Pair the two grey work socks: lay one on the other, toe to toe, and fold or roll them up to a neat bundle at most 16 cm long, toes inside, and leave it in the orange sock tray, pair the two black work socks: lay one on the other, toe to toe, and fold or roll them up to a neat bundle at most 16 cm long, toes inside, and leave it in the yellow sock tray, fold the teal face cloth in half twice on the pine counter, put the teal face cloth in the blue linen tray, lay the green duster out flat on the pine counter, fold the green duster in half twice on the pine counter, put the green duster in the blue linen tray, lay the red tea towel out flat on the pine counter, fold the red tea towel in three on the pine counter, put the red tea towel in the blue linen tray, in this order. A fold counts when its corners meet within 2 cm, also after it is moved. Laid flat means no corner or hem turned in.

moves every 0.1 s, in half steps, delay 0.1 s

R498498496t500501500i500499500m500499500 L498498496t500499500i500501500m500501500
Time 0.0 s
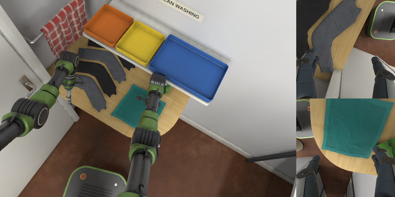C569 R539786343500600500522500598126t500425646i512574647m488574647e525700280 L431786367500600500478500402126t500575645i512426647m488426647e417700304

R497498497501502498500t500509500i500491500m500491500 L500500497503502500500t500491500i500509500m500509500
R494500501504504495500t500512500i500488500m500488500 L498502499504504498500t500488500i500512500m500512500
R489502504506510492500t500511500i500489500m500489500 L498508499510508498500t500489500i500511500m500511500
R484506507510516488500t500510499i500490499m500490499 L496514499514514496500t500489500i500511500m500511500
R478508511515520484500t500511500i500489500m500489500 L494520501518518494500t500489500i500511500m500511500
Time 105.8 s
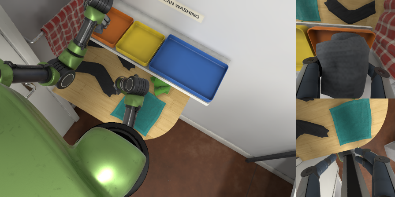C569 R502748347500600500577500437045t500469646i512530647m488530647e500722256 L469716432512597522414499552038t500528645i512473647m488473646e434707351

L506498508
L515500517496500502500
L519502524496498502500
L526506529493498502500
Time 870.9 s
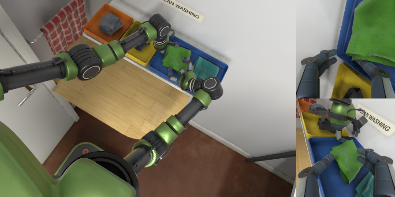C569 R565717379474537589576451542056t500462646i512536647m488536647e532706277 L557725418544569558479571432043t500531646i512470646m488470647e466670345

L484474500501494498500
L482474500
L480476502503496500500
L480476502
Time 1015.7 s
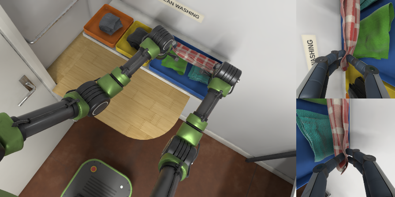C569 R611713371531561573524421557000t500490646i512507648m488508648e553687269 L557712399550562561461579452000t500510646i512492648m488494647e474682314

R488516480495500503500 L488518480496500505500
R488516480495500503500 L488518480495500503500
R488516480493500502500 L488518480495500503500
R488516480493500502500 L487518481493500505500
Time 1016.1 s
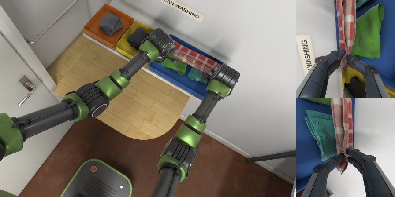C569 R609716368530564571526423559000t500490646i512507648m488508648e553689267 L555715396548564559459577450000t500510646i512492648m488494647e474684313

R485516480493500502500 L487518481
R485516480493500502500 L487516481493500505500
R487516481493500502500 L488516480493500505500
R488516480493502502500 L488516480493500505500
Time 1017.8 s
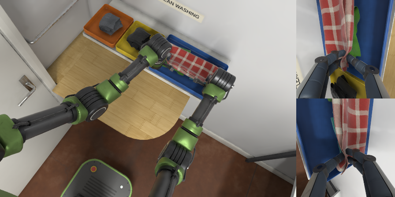C569 R605724360527573563529432567000t500490646i512507648m488508648e551692265 L551723389543573553453568444000t500510646i512492648m488494647e473686311

L507508503491508508500
L507508503491508508500
L507510503491508508500
L506510502492508506500
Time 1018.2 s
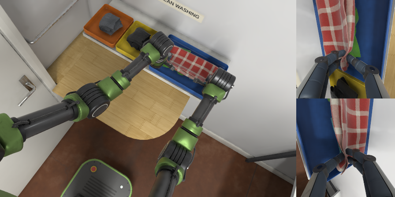C569 R605723360527573563529432567000t500490646i512507648m488508648e551692265 L553724390542577549449564443000t500510646i512492648m488494647e475682314

L504510501492508506500
L504510498493508505500
L504512498493508505500
L503512500495506503500
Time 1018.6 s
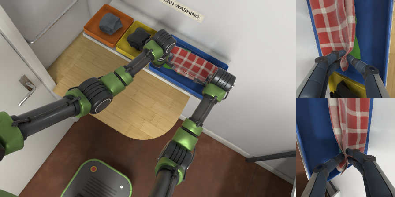C569 R605723360527573563529432567000t500490646i512507648m488508648e551692265 L554727390541580543444560442000t500510646i512492648m488494647e478676317

hold
L498504499499502502500
hold
hold
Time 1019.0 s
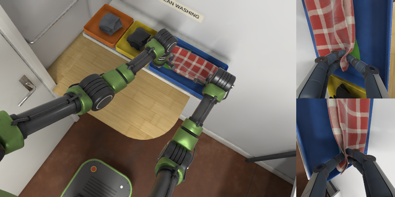C569 R605724360527573563529432567000t500490646i512507648m488508648e551692265 L555728390541582541442558442000t500510646i512492648m488494647e479673318

hold
L497504497
L497508497
L497512497
L497512497
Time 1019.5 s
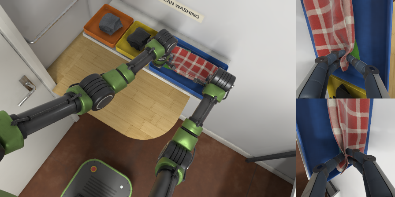C569 R605723360527573563529432567000t500490646i512507648m488508648e551692265 L555729390541582541442557442000t500510646i512492648m488494647e479673318

L497512497
hold
L493510499
L492508501
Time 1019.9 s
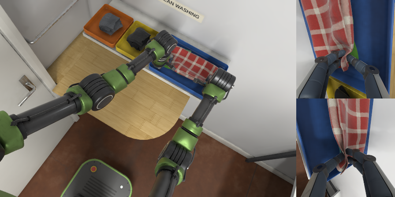C569 R605723360527573563529432567000t500490646i512507648m488508648e551692265 L555730390541582541442558443000t500510646i512492648m488494647e479673318

L491506505
L489504507
L490504510
L490504510
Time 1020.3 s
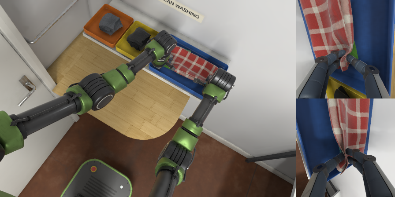C569 R605723360527573563529432567000t500490646i512507648m488508648e551692265 L555731391541582541442558443000t500509646i512492648m488494647e479672319

L490504510
L491504508
hold
hold
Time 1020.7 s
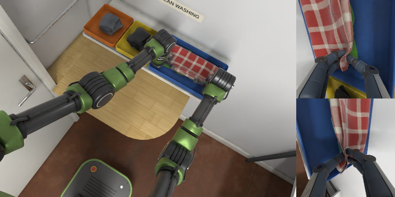C569 R605723360527573563529432567000t500490646i512507648m488508648e551692265 L554731392541582541442558443000t500509646i512492648m488494647e479671319

hold
L493500499
L493496499
L494490498
L494484498
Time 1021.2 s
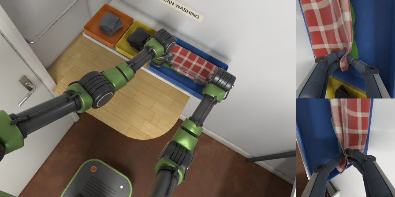C569 R605724360527573563529432567000t500490646i512507648m488508648e551692265 L554730393541582540442558442000t500510646i512492648m488494647e479671320

L494482498501498498500
L494480495503496497500
L494480495504494495500
L494480495507494495500
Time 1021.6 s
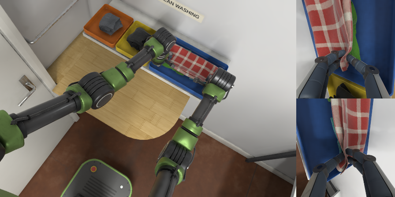C569 R605723360527573563529432567000t500490646i512507648m488508648e551692265 L554728393541581542443559442000t500510646i512492648m488494647e478674319

L494482495507492495500
L492484494507492495500
L492484494507492495500
L492486494508492494500
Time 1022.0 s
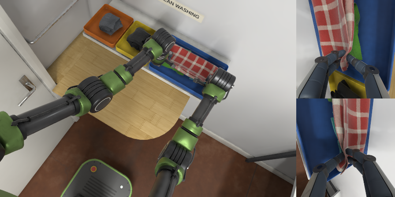C569 R605723360527573563529432567000t500490646i512507648m488508648e551692265 L553726392541579546447562442000t500510646i512492648m488494647e477677317

L492484494508492494500
L491486492508492494500
L491488492
hold
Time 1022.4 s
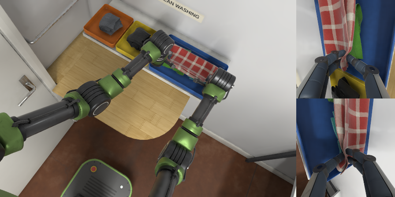C569 R605723360527573563529432567000t500490646i512507648m488508648e551692265 L553724392542575551451566442000t500510646i512492648m488494647e475681315

L495496496
L497498497501500498500
hold
hold
